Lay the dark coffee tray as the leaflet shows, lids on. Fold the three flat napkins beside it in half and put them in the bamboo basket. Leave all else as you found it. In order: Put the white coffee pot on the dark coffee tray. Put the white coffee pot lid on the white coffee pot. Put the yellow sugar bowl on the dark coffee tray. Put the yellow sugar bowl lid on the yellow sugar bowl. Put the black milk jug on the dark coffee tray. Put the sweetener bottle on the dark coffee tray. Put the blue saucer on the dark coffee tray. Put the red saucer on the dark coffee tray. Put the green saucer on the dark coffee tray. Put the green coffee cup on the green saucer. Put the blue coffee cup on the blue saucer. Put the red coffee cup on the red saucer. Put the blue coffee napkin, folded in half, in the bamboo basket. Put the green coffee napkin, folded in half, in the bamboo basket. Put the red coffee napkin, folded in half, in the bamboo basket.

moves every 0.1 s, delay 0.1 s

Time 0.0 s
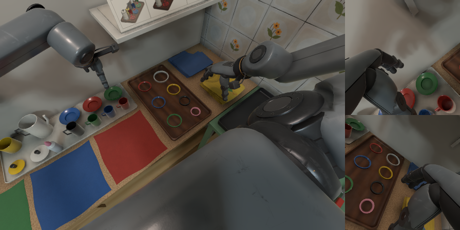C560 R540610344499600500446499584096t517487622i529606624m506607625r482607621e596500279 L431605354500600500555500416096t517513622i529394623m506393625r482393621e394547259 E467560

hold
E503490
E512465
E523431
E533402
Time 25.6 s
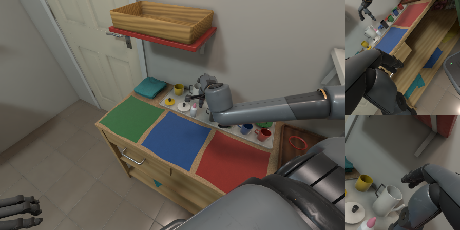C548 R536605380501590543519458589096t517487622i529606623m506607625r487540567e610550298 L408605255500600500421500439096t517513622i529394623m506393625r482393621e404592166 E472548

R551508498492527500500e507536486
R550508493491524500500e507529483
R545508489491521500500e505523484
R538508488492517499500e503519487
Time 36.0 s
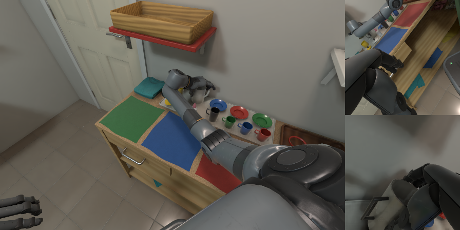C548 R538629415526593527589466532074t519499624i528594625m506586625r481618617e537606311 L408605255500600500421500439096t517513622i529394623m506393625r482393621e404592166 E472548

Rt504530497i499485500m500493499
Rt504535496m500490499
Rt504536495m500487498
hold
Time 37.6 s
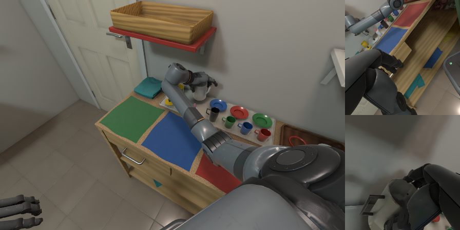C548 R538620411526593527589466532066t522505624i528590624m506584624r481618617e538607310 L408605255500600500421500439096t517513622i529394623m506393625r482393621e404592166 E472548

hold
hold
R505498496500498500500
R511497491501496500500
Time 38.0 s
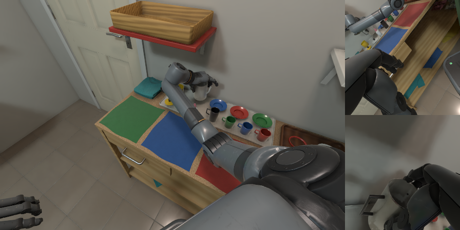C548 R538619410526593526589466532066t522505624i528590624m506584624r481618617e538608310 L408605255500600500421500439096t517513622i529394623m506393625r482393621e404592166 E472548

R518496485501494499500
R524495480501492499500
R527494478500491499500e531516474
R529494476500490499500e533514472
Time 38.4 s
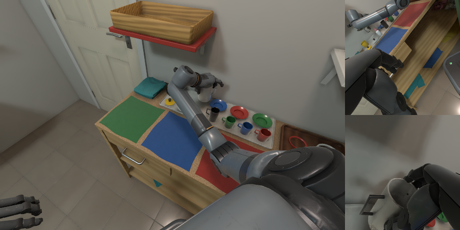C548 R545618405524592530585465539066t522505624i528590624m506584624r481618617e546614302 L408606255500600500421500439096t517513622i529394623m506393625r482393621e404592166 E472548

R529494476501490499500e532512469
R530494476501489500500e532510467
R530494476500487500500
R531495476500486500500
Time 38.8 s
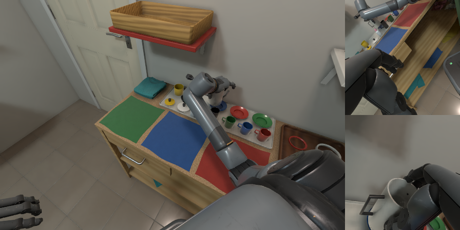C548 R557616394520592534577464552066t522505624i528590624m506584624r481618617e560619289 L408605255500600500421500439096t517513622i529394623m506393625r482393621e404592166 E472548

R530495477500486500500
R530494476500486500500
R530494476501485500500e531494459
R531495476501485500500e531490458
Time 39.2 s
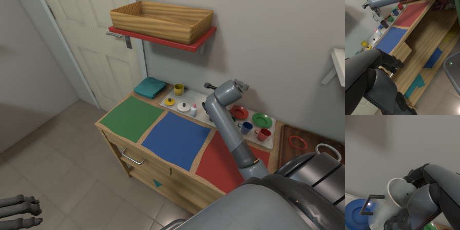C548 R570614384513592537564464567066t522505624i528590624m506584624r481618617e573620272 L408605255500600500421500439096t517513622i529394623m506393625r482393621e404592166 E472548

R532495477500486500500e527487459
R532496478500486500500e524485459
R532497478501486500500e523482459
R533498479501487500500e523479460
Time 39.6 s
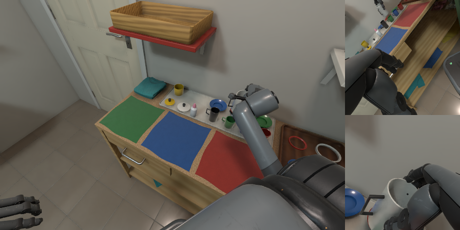C548 R583612375505592539547463580066t522505624i528590624m506584624r481618617e585615254 L408605255500600500421500439096t517513622i529394623m506393625r482393621e404592166 E472548

R534498480501488500500
R534499481501488500500
R534501481502488500500
R534501481502488500500
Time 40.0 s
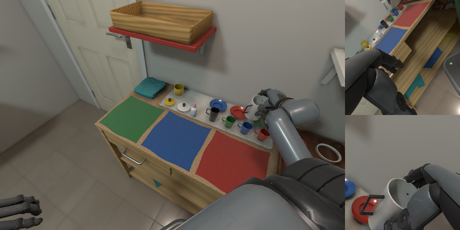C548 R599612365497591541528462588066t522505624i528590624m506584624r481618617e597601235 L408605255500600500421500439096t517513622i529394623m506393625r482393621e404592166 E472548

R534500481501488500500
R534501481501488500500e518461480
R534502481501488500500e510473486
R533502481501489500500e504485491
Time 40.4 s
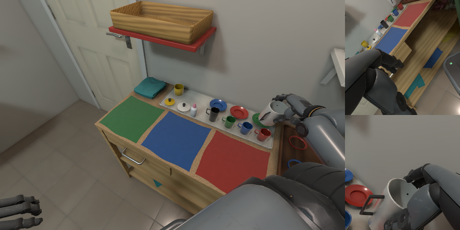C548 R613614357490591541511460591066t522505624i528590624m506584624r481618617e604585226 L408605255500600500421500439096t517513622i529394623m506393625r482393621e404592166 E472548

R531504481502489500500e498500497
R530506480502489501500e492516503
R529507480502489501500e489525509
R528508479502489500500e493521512
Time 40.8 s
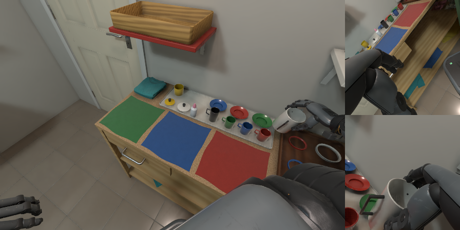C548 R627616349483590541496458591066t522505624i528590624m506584624r481618617e602590227 L408605255500600500421500439096t517513622i529394623m506393625r482393621e404592166 E472548

R529508479501490500500
R530506479501492500500
R530503480501493500500
R531502480501494500500
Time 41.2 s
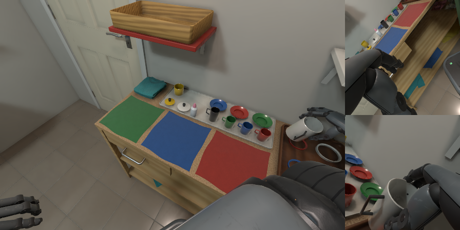C548 R640619340477589540484456588066t522505624i528590624m506584624r481618617e603592231 L408605255500600500421500439096t517513622i529394623m506393625r482393621e404592166 E472548

R531501480500494500500
R531501480499495500500
R531501481500495500500
R529501482500496499500
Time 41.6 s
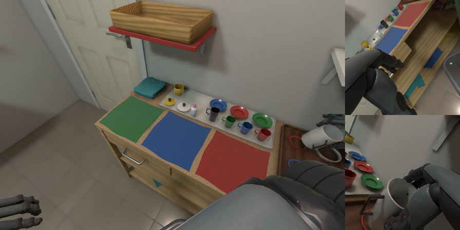C548 R652620332474589538477456587066t522505624i528590624m506584624r481618617e606590236 L408605255500600500421500439096t517513622i529394623m506393625r482393621e404592166 E472548

R525500484500496499500
R520499487499497500500
R515499491499498500500
R510500494
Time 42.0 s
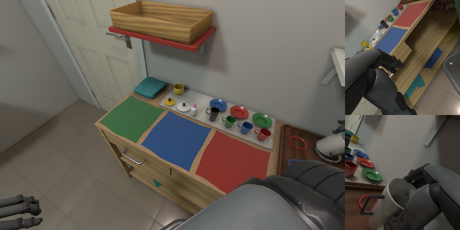C548 R663620325472589537472456585066t522505624i528590624m506584624r481618617e611585243 L408605255500600500421500439096t517513622i529394623m506393625r482393621e404592166 E472548

R505500497500499500500
hold
hold
hold
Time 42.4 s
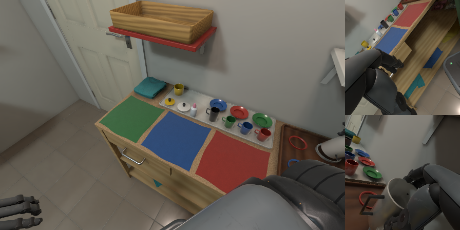C548 R666621324471589536470456585066t522505624i528590624m506584624r481618617e613584246 L408605255500600500421500439096t517513622i529394623m506393625r482393621e404592166 E472548

hold
hold
R501500501499500499500
R502501502498500499500
R503502503498499499500
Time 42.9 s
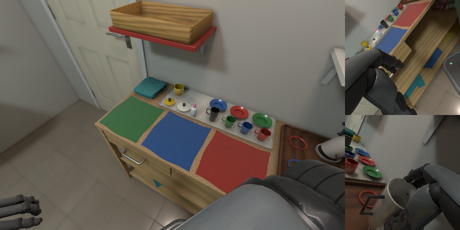C548 R666621324472589535470457585066t522505624i528590624m506584624r481618617e613583246 L408605255500600500421500439096t517513622i529394623m506393625r482393621e404592166 E472548

R504502503498499500500
R504502503497500499500
R504502503497500499500
R504502502497500499500
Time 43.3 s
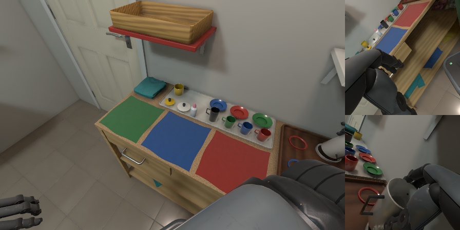C548 R668622325473591531469461587066t522505624i528590624m506584624r481618617e614581250 L408605255500600500421500439096t517513622i529394623m506393625r482393621e404592166 E472548

R504502503498500499500
R503503503498499499500
R503502503497499499500
R504502503497500499500
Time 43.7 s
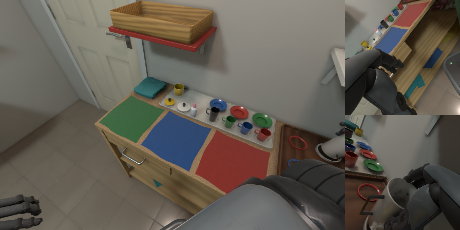C548 R670624327474593527468465588066t522505624i528590624m506584624r481618617e615579254 L408605255500600500421500439096t517513622i529394623m506393625r482393621e404592166 E472548

R503503503497500499500
R502503503497500499500
R501503503496500499500
R500504503496500499500
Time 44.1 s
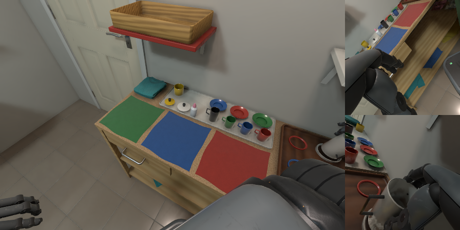C548 R671625328475594523467469589066t522505624i528590624m506584624r481618617e616578256 L408605255500600500421500439096t517513622i529394623m506393625r482393621e404592166 E472548

R499504502497500499500
R499504502497500499500
R499504502497500499500
R499505502498500499500
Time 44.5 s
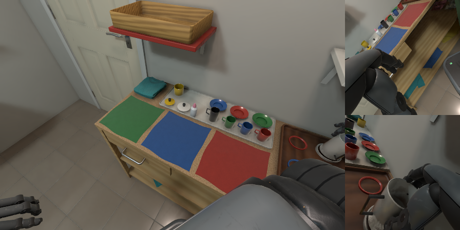C548 R671627329476595518467474591066t522505624i528590624m506584624r481618617e616578258 L408605255500600500421500439096t517513622i529394623m506393625r482393621e404592166 E472548

R499505502498500499500e501497501
R499504501
R500503500499500499500
R500503500
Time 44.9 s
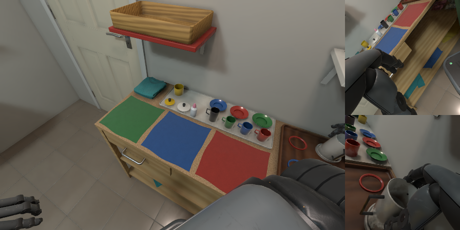C548 R670630329477596516467477591066t522505624i528590624m506584624r481618617e616577258 L408605255500600500421500439096t517513622i529394623m506393625r482393621e404592166 E472548

R500502500
R500502500499500500500
hold
R500500500500500500500
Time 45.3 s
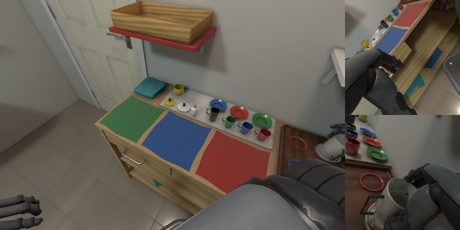C548 R670630330478596515466478592065t522505624i528590624m506584624r481618617e617578259 L408605255500600500421500439096t517513622i529394623m506393625r482393621e404592166 E472548

hold
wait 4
Rt496491499i500499501m500513500
Rt495486499i499494502m500515500
Rt496488499
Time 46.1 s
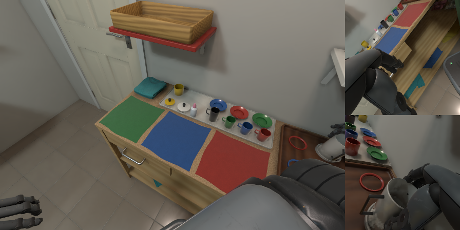C548 R670630329478596515466478592067t522504624i528590625m506585624r481618617e616578258 L408605255500600500421500439096t517513622i529394623m506393625r482393621e404592166 E472548

Rt498488499i499494502m500515499
Rt498487496i500496501m500509499
Rt499490497i500500501m500505500
Ri501506500
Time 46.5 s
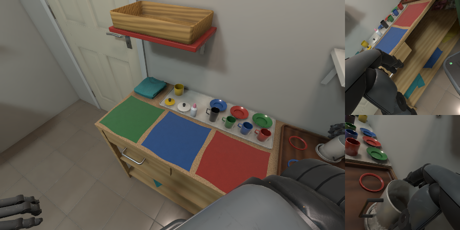C548 R670630329478596515466478592091t517488622i527585627m506605624r481618617e616578258 L408605255500600500421500439096t517513622i529394623m506393625r482393621e404592166 E472548

Ri501512499
Ri501515497m500499500
Ri501515496
R500500500i502514495
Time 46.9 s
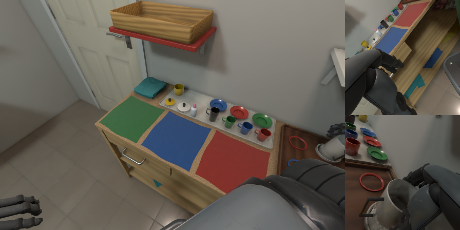C548 R670630329478596515466478592096t517482620i528597626m506605624r481618617e616578258 L408605255500600500421500439096t517513622i529394623m506393625r482393621e404592166 E472548

Rt500502501i500504499
Rt500505502i500497501
R500499500501500501500t501506502
R500498499502500501500i500497501
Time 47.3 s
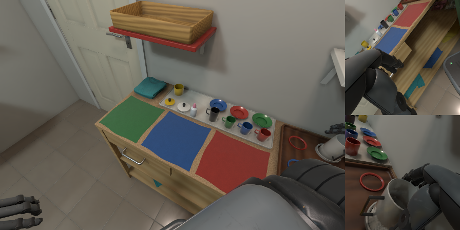C548 R670630329478596515466478592096t517485621i529605624m506604624r481618617e616578258 L408605255500600500421500439096t517513622i529394623m506393625r482393621e404592166 E472548

R501497499503500501500t500503501i500499501
R501496498504500501500i500499501
R501495498506500502500i500500501
R501494496507500503500
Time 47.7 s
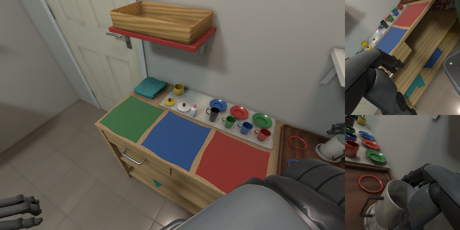C548 R671629329476595519467473590096t517488622i529604624m506604624r481618617e616578258 L408605255500600500421500439096t517513622i529394623m506393625r482393621e404592166 E472548

R501493496508500503500
R501492496509500503500
R499492493509501502500t500501500
R498491490508503500500
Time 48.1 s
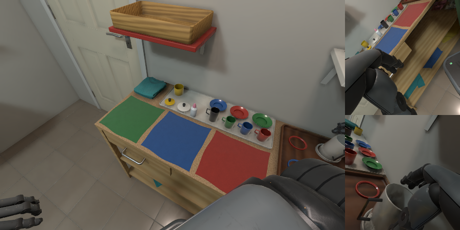C548 R671626328472591531468461587096t517488622i529602625m506604624r481618617e616578258 L408605255500600500421500439096t517513622i529394623m506393625r482393621e404592166 E472548

R495491485506505497500
R492492482504506495500
R491494482502506495500
R492495484502506495500
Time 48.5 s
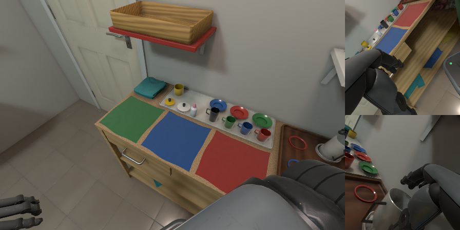C548 R669622322478589540472455585096t517490622i529602625m506604624r481618617e612584243 L408605255500600500421500439096t517513622i529394623m506393625r482393621e404592166 E472548

R494496489502505496500
R496497492501503497500
hold
hold
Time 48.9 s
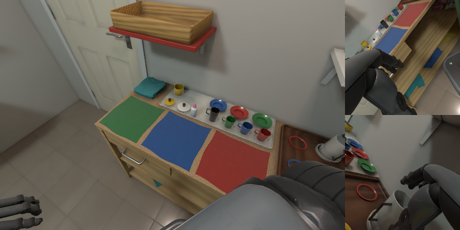C548 R667620317487589544475454586096t517490622i529602625m506604624r481618617e606588232 L408605255500600500421500439096t517513622i529394623m506393625r482393621e404592166 E472548

hold
hold
R500500499
hold
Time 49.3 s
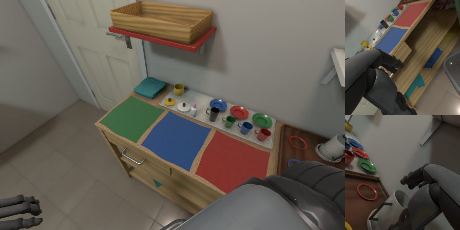C548 R667621317487589544475455586096t517490622i529602625m506604624r481618617e606588232 L408605255500600500421500439096t517513622i529394623m506393625r482393621e404592166 E472548

R500500499
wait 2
Rm500499501
Rt500499500i500502499m500485499r501492503
Ri500503499m500455485r504458502
Rt500498500m500447466r506429479
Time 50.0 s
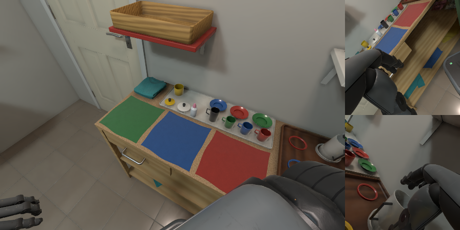C548 R667621317487589544475454586096t517489622i529602625m506601625r481617618e606588232 L408605255500600500421500439096t517513622i529394623m506393625r482393621e404592166 E472548

Rm500458455r505435453
Rm500482466r502465449
hold
Rm500499494r500500490
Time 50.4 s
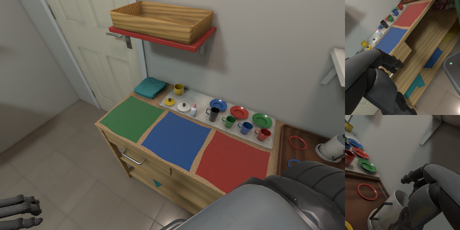C548 R667621317487589544475455586071t517488622i529605624m506545581r487541578e606588232 L408605255500600500421500439096t517513622i529394623m506393625r482393621e404592166 E472548

Rr500500497
hold
hold
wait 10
R493496500501499499500t500509502i500496501
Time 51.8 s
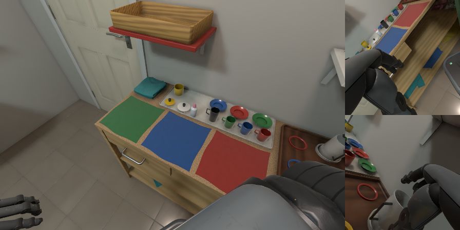C548 R667621317487589544475455586070t517487622i529605624m506544575r487540567e606588232 L408605255500600500421500439096t517513622i529394623m506393625r482393621e404592166 E472548

R485492501501498497500t500515502i499491501
R476489506502497495500t500516501i499488501e490503484
R469489513504497493500t499511500i499490500e486506483
R466494522505499492500t499510499i499491499
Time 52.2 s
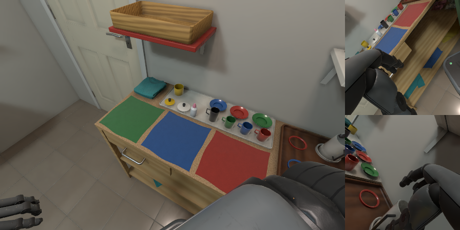C548 R657617320492588546469454583047t517504624i528592626m506544575r487540567e601590226 L408605255500600500421500439096t517513622i529394623m506393625r482393621e404592166 E472548

R466499528506500491500t500512500i499491500
R465501531507501490500t500514500i499490500
R465501530507501490500i499489500
R465501530507501490500t500501500i499489500
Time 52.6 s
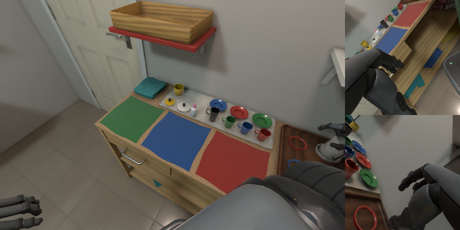C548 R644616331503584554464451579030t517517624i527582625m506544575r487540567e595595223 L408605255500600500421500439096t517513622i529394623m506393625r482393621e404592166 E472548

R465500530508501490500t500499500i499495500
R465500530507501491500t500500499i500496500e487512500
R466501530505501491500t500502500
R466500531503500491500t500501500i500496499
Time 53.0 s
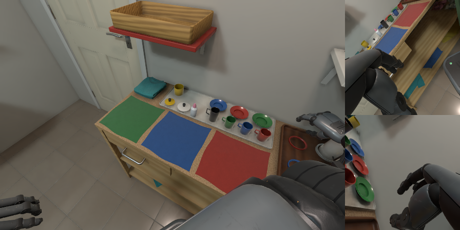C548 R628615346518576562457449574024t517518623i526573625m506544575r487540567e587602223 L408605255500600500421500439096t517513622i529394623m506393625r482393621e404592166 E472548

R465498531501498491500t500508499i499490498m500500498r500500498
R465498531498497491500t500501500i500499500m500500499r500499500
R465497530496496491500t500501500i500503500m500500501r500500501e502511522
R465496530494496492500m500500501r500500501
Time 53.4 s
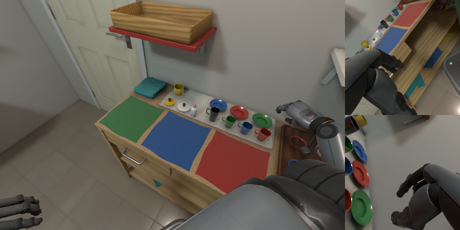C548 R615614357524574562449455573018t517522623i525568624m506544574r487540566e588605227 L408605255500600500421500439096t517513622i529394623m506393625r482393621e404592166 E472548

R465495531493496492500
R464496530492496492500
R464496529492496492500
R462496527493498492500e500509538
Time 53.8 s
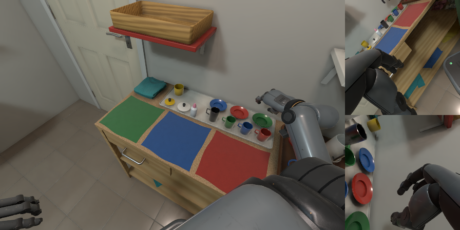C548 R599612370530577556440470574021t517521623i526572624m506544575r487540567e590609240 L408605255500600500421500439096t517513622i529394623m506393625r482393621e404592166 E472548

R460498524494500492500e494511537
R458499521495502493500e489511536
R457500519495505493500
R456501516496507493500
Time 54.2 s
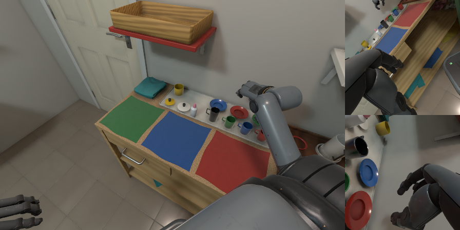C548 R583612380539578549439483577021t517521623i526572624m506544575r487540567e588613256 L408605255500600500421500439096t517513622i529394623m506393625r482393621e404592166 E472548

R454502514497508493500
R454502513497509493500
R454502513497509493500
R454503513497509493500
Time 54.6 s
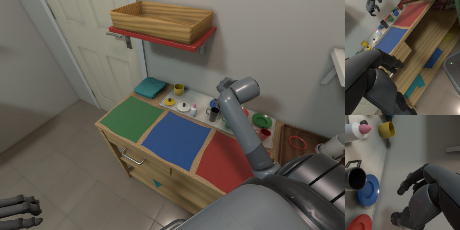C548 R561612386554575537449494586021t517521623i526572624m506544575r487540567e577618275 L408605255500600500421500439096t517513622i529394623m506393625r482393621e404592166 E472548

R455503513497509493500
R455502513497508493500
R455503513497508494500
R455504513498508495500
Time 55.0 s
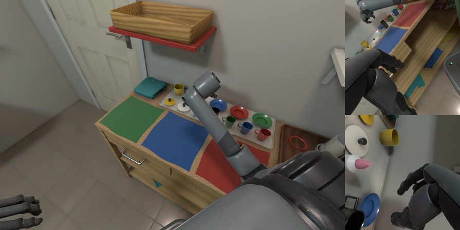C548 R542613391566571526461502592021t517521623i526572624m506544575r487540567e563618291 L408605255500600500421500439096t517513622i529394623m506393625r482393621e404592166 E472548

R456506514500507497500
R457509514502506500500
R459512514503506502500
R465518512504504502500
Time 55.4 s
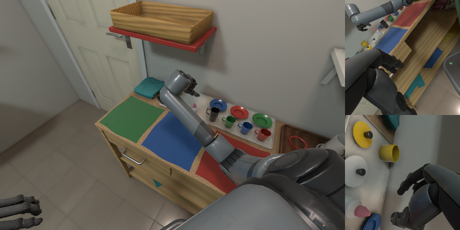C548 R525616396569569520470502595021t517521623i526572624m506544575r487540567e552616299 L408605255500600500421500439096t517513622i529394623m506393625r482393621e404592166 E472548

R473523510503503502500
R485527505502502502500
R495526501
R501521499
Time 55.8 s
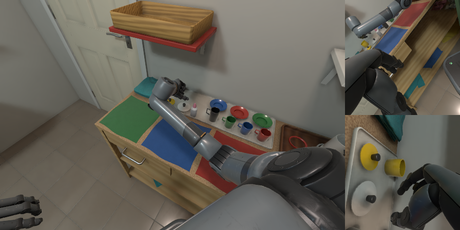C548 R516626400569570520475497597021t517521623i526572624m506544575r487540567e544614301 L408605255500600500421500439096t517513622i529394623m506393625r482393621e404592166 E472548

R501514500
R501508500
R500503500
hold
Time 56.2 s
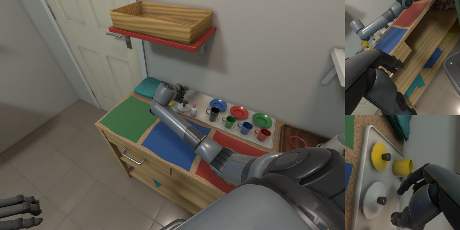C548 R516631400568570520474497597021t517521623i526572624m506544575r487540567e545615299 L408605255500600500421500439096t517513622i529394623m506393625r482393621e404592166 E472548

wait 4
R500499501
hold
hold
hold
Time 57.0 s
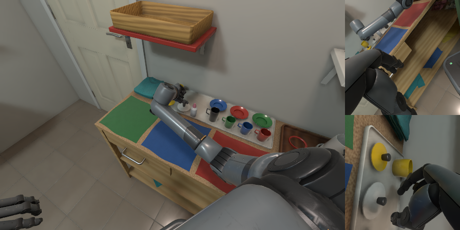C548 R516631400568570520474497597021t517521623i526572624m506544575r487540567e545615300 L408605255500600500421500439096t517513622i529394623m506393625r482393621e404592166 E472548

hold
R500502499502500500500
R500503498504500501500
R500504498505500501500
R500505498506499501500
R501506498506500502500
